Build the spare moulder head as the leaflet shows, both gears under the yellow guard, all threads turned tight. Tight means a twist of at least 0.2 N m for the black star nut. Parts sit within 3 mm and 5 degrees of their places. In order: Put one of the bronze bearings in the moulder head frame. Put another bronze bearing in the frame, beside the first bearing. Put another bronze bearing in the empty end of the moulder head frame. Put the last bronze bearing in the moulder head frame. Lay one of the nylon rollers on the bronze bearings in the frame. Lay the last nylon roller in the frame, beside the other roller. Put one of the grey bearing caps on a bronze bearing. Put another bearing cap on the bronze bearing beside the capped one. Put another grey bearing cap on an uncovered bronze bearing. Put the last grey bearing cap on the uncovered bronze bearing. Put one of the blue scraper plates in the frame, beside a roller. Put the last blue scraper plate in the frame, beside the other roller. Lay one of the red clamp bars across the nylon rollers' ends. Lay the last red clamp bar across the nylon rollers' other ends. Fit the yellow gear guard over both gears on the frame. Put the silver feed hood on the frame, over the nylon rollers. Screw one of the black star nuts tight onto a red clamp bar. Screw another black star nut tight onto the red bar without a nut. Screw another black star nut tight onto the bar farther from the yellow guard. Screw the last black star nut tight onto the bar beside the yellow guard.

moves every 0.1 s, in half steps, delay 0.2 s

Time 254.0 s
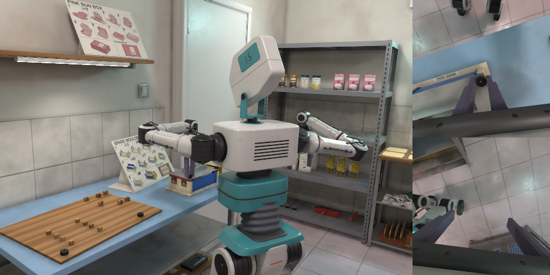C511 R627616675500600500588500548128e679581631 L482630668500600500422500438026e439564605

L503498500500612500500
L503498500500610500500
L503498500500612500500
L503498500501612502500
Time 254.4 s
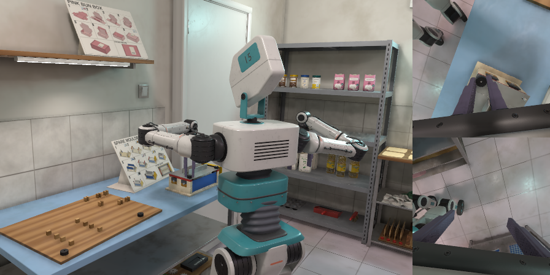C511 R627616675500600500588500548128e679580631 L482630668500600500401500516026e439565605

L503498500501612502500
L503498500500612500500
L503498500500612500500
L503498500500612500500e501496502
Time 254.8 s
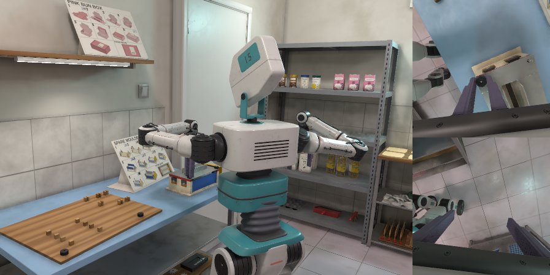C511 R627616675500600500588500548128e679580631 L482630668500600500446500584026e439565606

Re500504503 L503498500500612500500
L503498500500612500500
L502498499500612500500e500498500
L502498499500612500500
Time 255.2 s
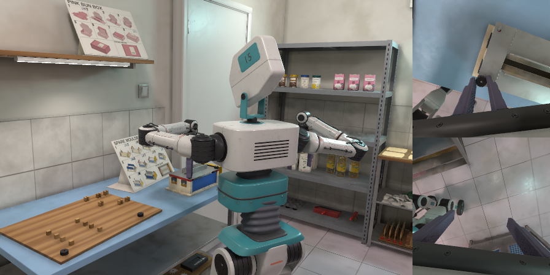C511 R627616675500600500588500548128e679580631 L482630668500600500526500597026e440566606

L502498499500612500500
L502498499500612500500
L502498499500612500500
L502498499500612500500
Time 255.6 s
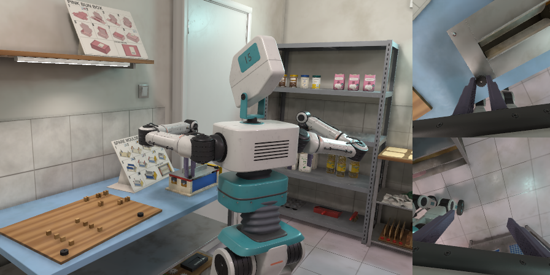C511 R627616675500600500588500548128e679581631 L482630668500600500593500536026e440566606

L502498499500612500500
L502498499500586500500
L502498499500542500500
hold
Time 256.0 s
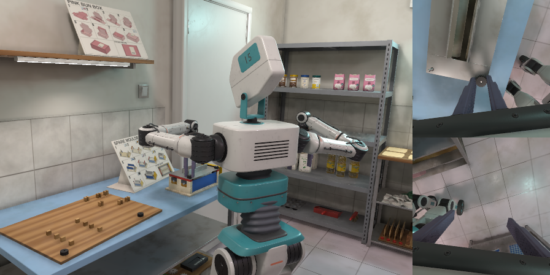C511 R627616675500600500588500548128e679581631 L482630668500600500594500466026e440566606

hold
L502498499500500500510
L502498499500500500506
hold
hold
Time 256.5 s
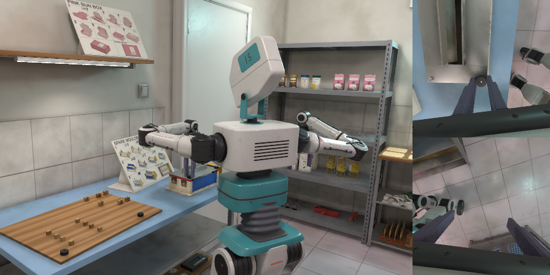C511 R627616675500600500588500548128e679581631 L482630668500600500590500456026e439566606

L500498500500490500500
L500500500500452500500
L500500500500412500500
L500500500500392500500
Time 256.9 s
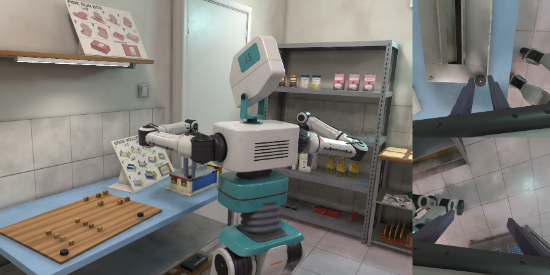C511 R627616675500600500588500548128e679581631 L482630667500600500591500459032e439566606

Re502500499 L500500503500388500500e500492500
L500500500500388500500
L500500500500388500500
L500500500500388500500
